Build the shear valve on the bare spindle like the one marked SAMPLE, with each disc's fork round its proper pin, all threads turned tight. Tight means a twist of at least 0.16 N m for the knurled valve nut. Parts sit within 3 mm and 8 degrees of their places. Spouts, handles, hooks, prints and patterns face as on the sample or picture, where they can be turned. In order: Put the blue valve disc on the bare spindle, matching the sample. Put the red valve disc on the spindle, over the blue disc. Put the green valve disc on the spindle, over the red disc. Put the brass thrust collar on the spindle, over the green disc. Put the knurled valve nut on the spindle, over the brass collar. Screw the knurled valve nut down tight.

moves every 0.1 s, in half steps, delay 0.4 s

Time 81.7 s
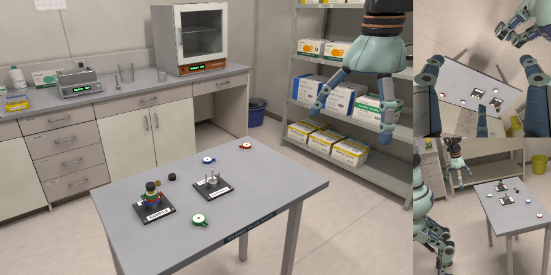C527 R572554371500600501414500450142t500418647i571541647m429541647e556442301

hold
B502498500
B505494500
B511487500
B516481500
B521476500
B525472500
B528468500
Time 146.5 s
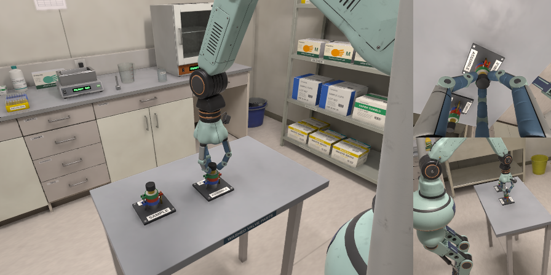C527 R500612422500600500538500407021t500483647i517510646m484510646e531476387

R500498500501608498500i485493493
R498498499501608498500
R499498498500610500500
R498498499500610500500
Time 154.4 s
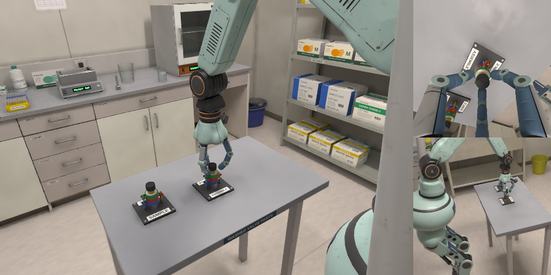C527 R500612421500600500552500414036t500474647i522513646m478513646e531476387

R500500500500508500500t500505500i501500500m504498500
R500502500500518500500m504498500
R500502500500552500500t500502499i497498499m502498499
R500500500500588500500t500505497i492496496m505496496
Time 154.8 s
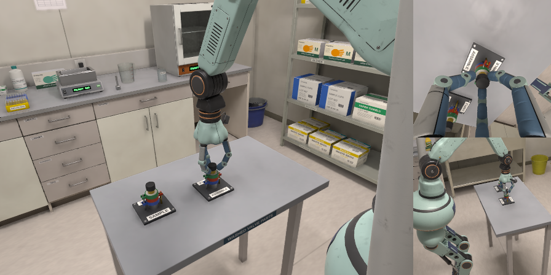C527 R500612421500600500547500412026t500479647i518510647m482511646e531476387

R500500500500606500500i491495496m506496496
R500500500501608498500t500507497i490495496m507495497
R500500500501608498500t500508496i489495495m508495496
R500500500502610501500t500509496i488494494m509494495
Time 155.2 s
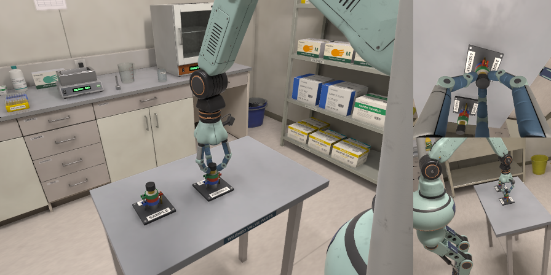C527 R500612421500600500511500401021t500482646i517509646m485509646e531476387

R500500500502610501500t500510495i487493493m510494494
R500500500500608500500t500512494i485492492m512493493
R500498500500608500500
R498498499500608500500
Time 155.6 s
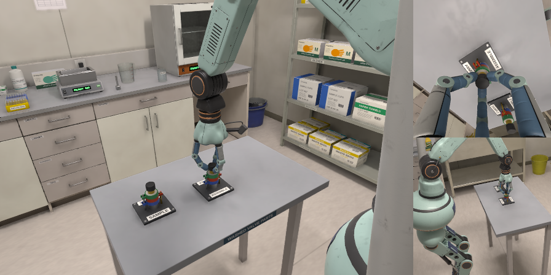C527 R500612422500600500434500425019t500482646i516509646m485509645e531476387

R498498499500610500500t500511495
R498498499500610500500
R498498499501608498500
R498498499501608498500
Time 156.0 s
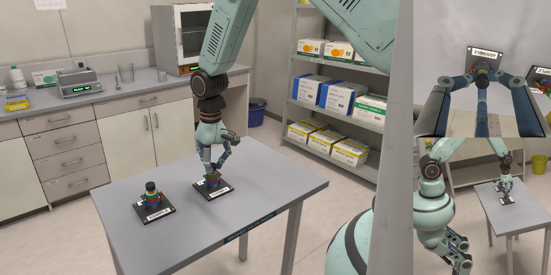C527 R500613422500600500400500497019t500482646i516508645m486508645e531476387

R498498499500608500500
R498498499502610501500i487492493
R498498499502608501500
R498498499500610500500
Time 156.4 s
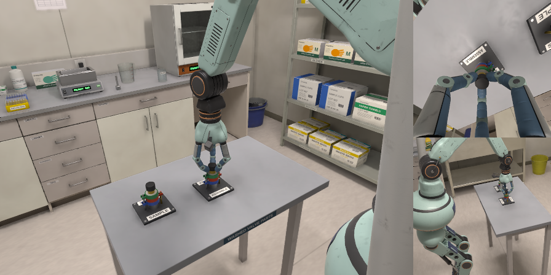C527 R500613422501600500430500571019t500482646i515508645m485508645e531477387

R498498501500610500500
R498498501502608501500
R498498499502610499500
R498498501500610500500
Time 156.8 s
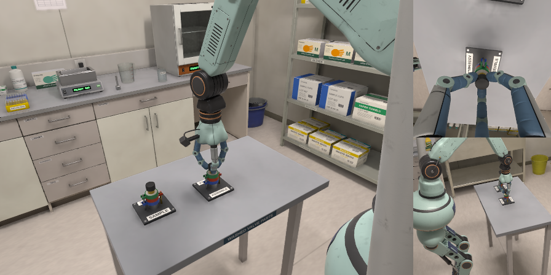C527 R500613421500600500505500600019t500483646i515509645m485508645e531477387

R498498501500608500500
R498498501502608501500i487491493m512491493
R498498501502610499500
R499498502501610498500
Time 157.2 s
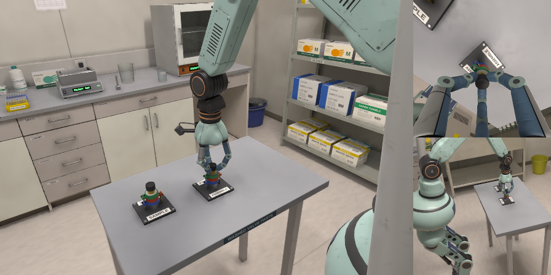C527 R500613421500600500570500571019t500483646i515509646m485509645e531477387

R499498502500610500500
R499498502502602501500
R500498500502564501500
R498498499500522500500
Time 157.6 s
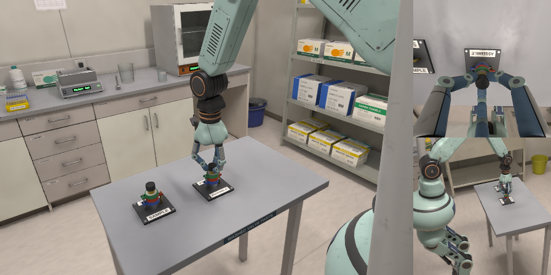C527 R500613421500600500599500487019t500483646i515509646m485508645e531477387

hold
hold
R499498502500494500500t500508496i490493494m509494495
R499498502500490500500t500503499i496497499m503498499
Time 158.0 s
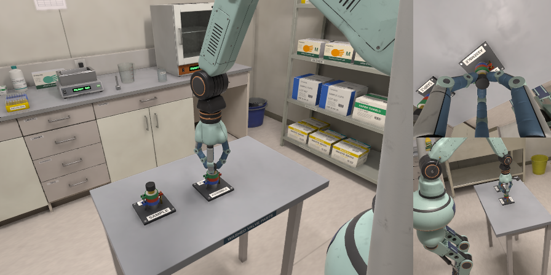C527 R500613421500600500581500441019t500483646i516509646m485508645e531476387

R500498500500492500500t500499500i501500500m499501500
R500498500500490500500t500497500i503501500m498502500
R500500500500456500500t500495500i505502500m496502500
R500500500500416500500t500493500i506503500m494504500
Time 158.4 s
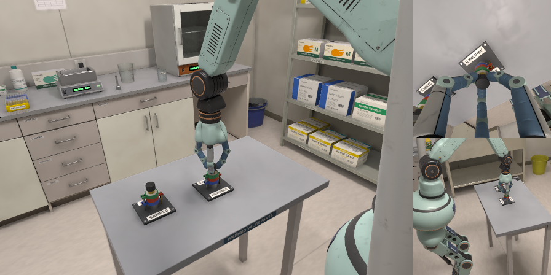C527 R500613421500600500583500444020t500483646i516509646m484508645e531477387

R500500500500398500500
R500500500498398501500m497502501
R500500500498398501500
R500500500500398500500
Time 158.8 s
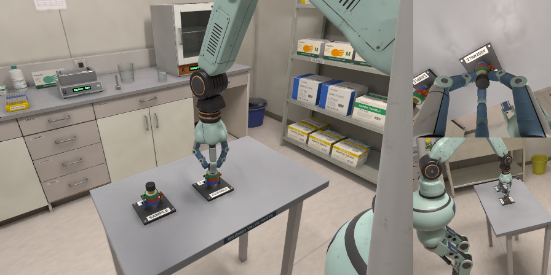C527 R500612422500600500597500475029t500478646i520512646m480511646e531476387

R500500500500396500500
R500500500500398500500
R500500500499396502500
R500500500498396501500
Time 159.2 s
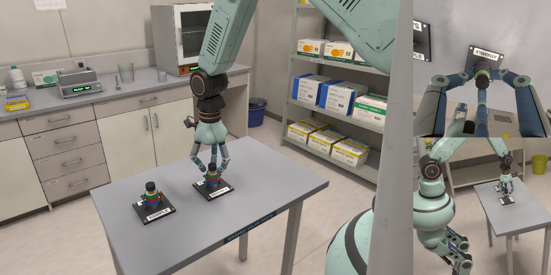C527 R500612422500600500586500551036t500474646i523513647m477513647e531476387

R500500500498398499500
R500500500500398500500
R500500500500398500500
R500500500500396500500
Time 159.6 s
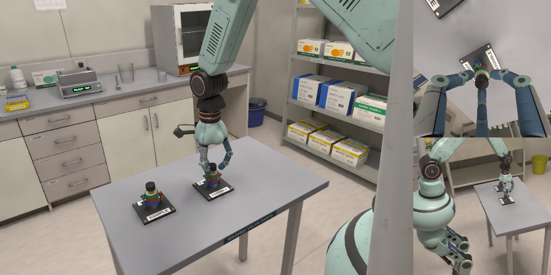C527 R500612422500600500526500597036t500474646i523513647m477513647e531476387

R500500500499398502500
R500500500498398501500
R500500500498398499500
R500500500500396500500
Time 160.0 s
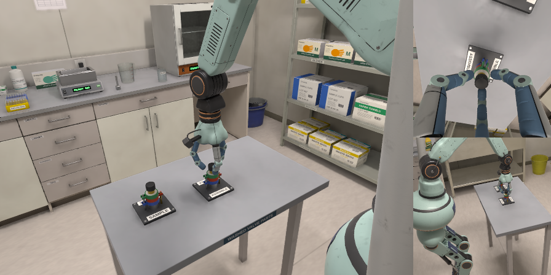C527 R500612422500600500450500587036t500474646i523513647m477513647e531476387

R500500500500396500500
R500500500500396500500
R500500500500396500500
R500500500499398502500
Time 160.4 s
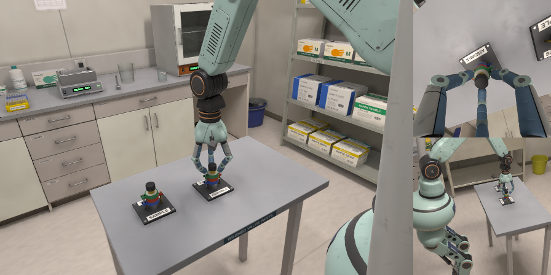C527 R500612421500600500404500527036t500474646i523513647m477513647e531476387

R500500500499398502500
R500500500500396500500
R500500500500396500500
R500500500500404500500
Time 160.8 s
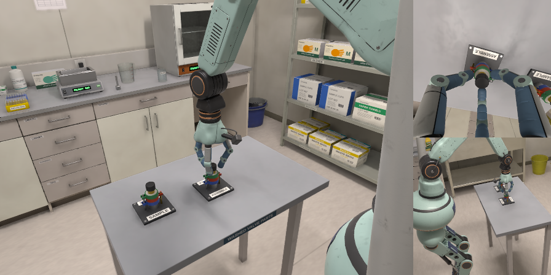C527 R500612421500600500413500451036t500474646i523513647m477513647e531476387

R500500500500442500500
R500500500
R500500500500498500500
hold
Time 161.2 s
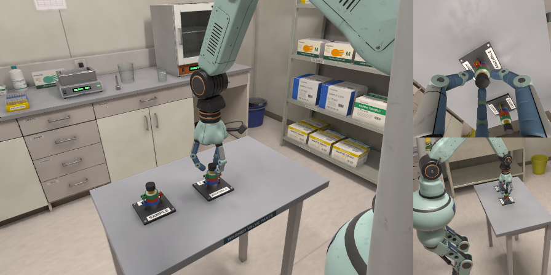C527 R500612421500600500462500407036t500474646i523513647m477513647e531476387

Rt500505500i496498500m504498500
R500500500500504500500t500509500
R500500500500508500500t500504500i496498500m504498500
Rt500504500i496497500m505498500
R500500500500506500500t500503500i496497500m504498500
